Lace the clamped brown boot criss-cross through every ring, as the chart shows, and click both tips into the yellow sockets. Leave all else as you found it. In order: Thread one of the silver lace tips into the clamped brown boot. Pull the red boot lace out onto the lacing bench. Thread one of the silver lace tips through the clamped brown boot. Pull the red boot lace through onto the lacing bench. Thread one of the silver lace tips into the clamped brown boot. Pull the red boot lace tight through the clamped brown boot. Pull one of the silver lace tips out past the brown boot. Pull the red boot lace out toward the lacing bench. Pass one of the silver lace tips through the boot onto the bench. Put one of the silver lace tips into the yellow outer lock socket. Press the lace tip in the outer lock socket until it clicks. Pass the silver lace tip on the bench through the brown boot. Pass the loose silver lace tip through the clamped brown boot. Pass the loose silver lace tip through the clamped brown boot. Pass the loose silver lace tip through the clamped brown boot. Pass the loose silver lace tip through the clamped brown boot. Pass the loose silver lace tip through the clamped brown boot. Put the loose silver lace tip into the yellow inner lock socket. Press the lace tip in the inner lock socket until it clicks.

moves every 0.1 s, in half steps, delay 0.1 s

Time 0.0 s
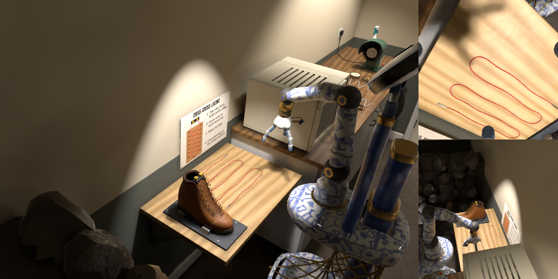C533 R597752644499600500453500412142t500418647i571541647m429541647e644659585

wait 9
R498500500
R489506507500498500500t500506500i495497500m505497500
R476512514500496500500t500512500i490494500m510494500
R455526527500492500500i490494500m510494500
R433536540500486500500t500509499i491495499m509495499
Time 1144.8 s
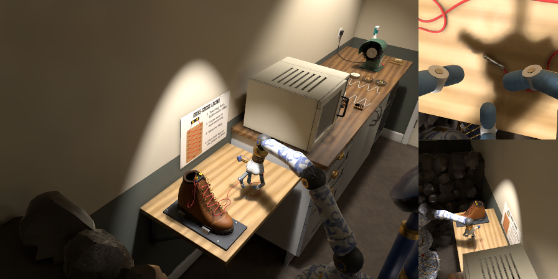C533 R558791599482598490585521549038t500466636i520512633m480512633e611724535

Rt500506499i496498500m504498500
Rt500505500
Rt500505500
Rt500507500
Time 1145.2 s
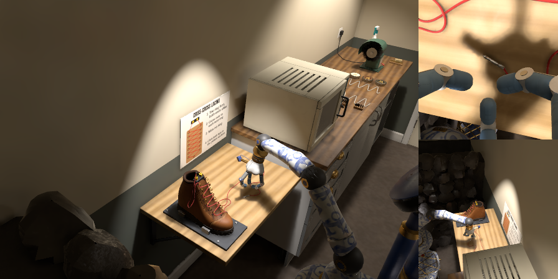C533 R558791599482598490585521549025t500475633i516509633m484509633e611724535

hold
Rt500501499i499499499m501499499
Rt500502498i495497497m505497497
Rt500500499i499499500m501500500
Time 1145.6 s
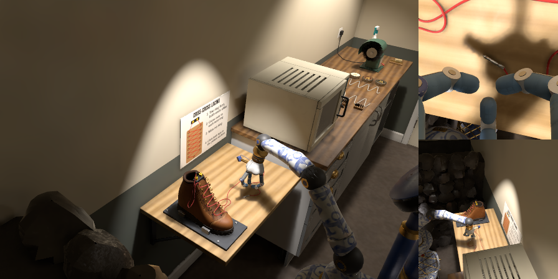C533 R558791599482598490585521549020t500481633i515509632m485509633e611724535

Rt500504499i497498498m504498498
Rt500502501i503501502m497502502
hold
Rt500491504
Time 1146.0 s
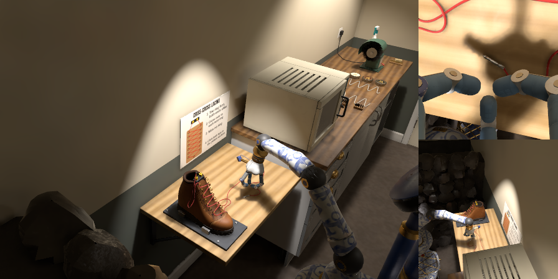C533 R558791599482598490585521549014t500483632i512507631m488507631e611724535

Rt500486508
Rt500485507
Rt500484506
Rt500484505
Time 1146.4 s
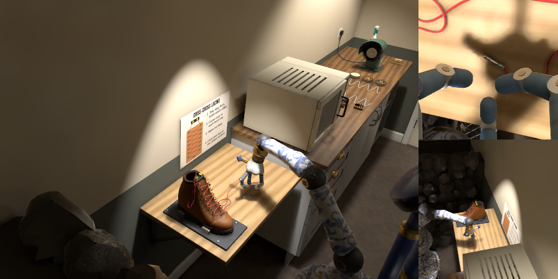C533 R558791599482598490585521549026t500471639i515508633m485509633e611724535

Rt500483504
Rt500483503
Rt500482502
Rt500482501
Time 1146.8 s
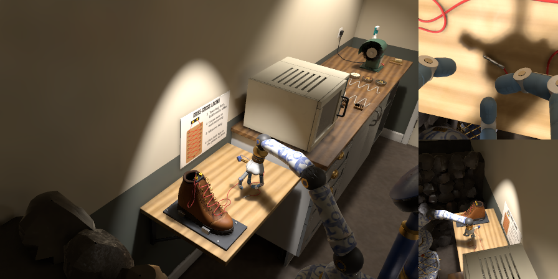C533 R558791599482598490585521549039t500452644i515508633m485509633e611724535

Rt500482499
Rt500482498
Rt500482496
Rt500482495
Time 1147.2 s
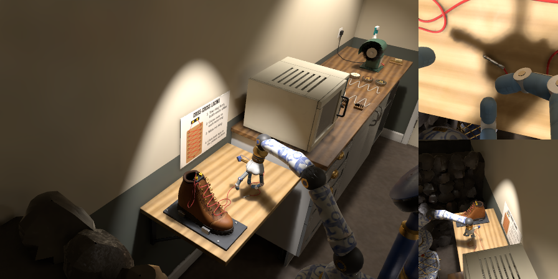C533 R558791599482598490585521549054t500429644i515508633m485509633e611724535

Rt500482494
R500510500t500486494
R500522498t500490495
R500536498t500493496
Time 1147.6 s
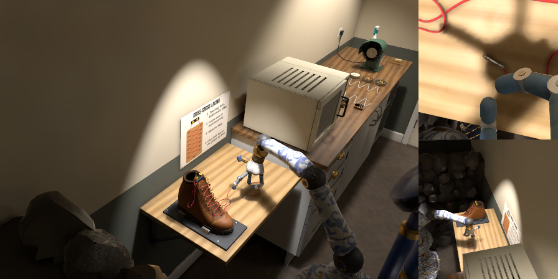C533 R559791599482598490585521549069t500408638i515508633m485509633e611724535

R500546500t500495497
R500544500t500495498
R500536500t500495498
R500520500t500495497
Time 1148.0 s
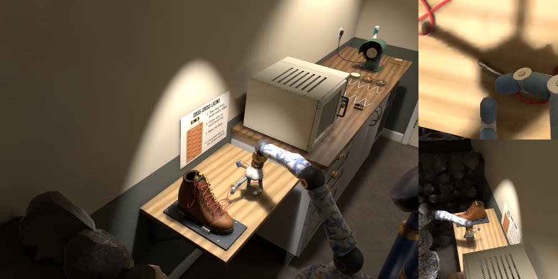C533 R558800599482598490585521549074t500400634i515508633m485509633e610725536

R500508500
Rt500497498
Rt500495497
Rt500495497
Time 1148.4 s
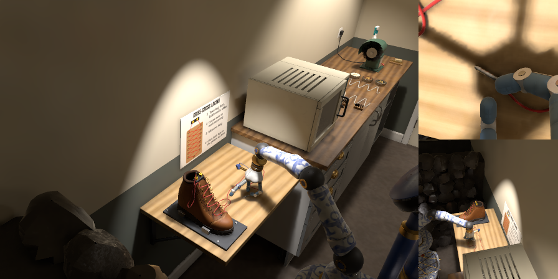C533 R558803598482598490585521549078t500394630i515508633m485509633e610726536

R501508504500498500500t500496497
R501518506t500497497
R501522506500498500500
R501520504500498500500
R501514504
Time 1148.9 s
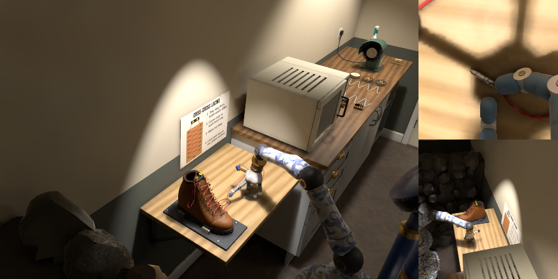C533 R559806599482598490584521550081t500389627i515508633m485509633e609727537

R500506502
hold
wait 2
R500502500
hold
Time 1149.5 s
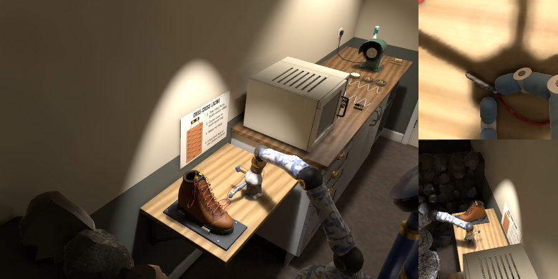C533 R559807600482598489584521550081t500389626i515508633m485509633e609728538

R500504500
hold
R500504500
R500500500
hold
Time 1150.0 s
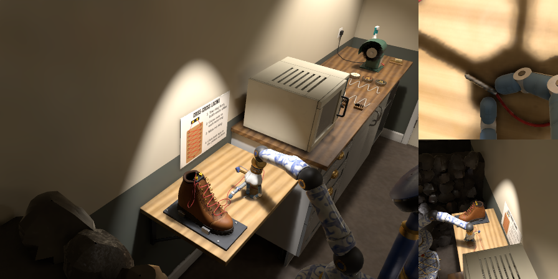C533 R559808600482598490584521550081t500389626i515508633m485509633e609728538

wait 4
Rt500529519i496498500m504498500
R500502500t500534521i495498500m504497500
Rm505497500
Rt500519505i495498500m504497500
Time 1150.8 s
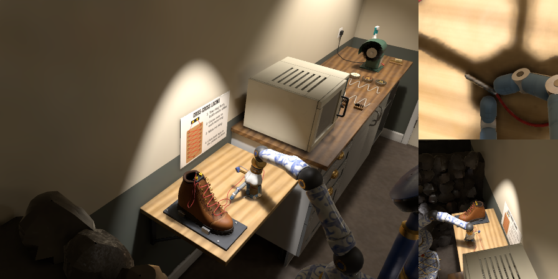C533 R559808600482598490584521550064t500409641i513507633m487507633e609728538

Rt500514501i495498500m504498500
Rt500509500i496498500m504498500
Rt500505500i499500500m501500500
Rt500501500
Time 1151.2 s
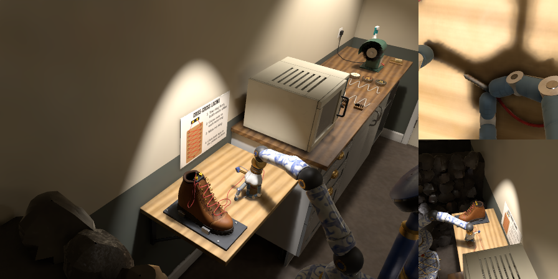C533 R559808600482598490584521550043t500431647i508504633m491504633e609728538

R498502500i500501499m500501499
Rt500498500
Rt500495501i498499499m502499499
Rt500500501i494497496m506497496
Rt500509502i490494493m510494493
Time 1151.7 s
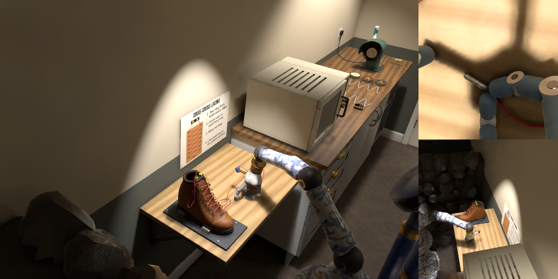C533 R558808600482598490584521550045t500430647i509505632m491505632e609728538

Rt500515502i487493490m513493490
hold
Rt500504501m513497491
Rt500485496i492500496m508500496
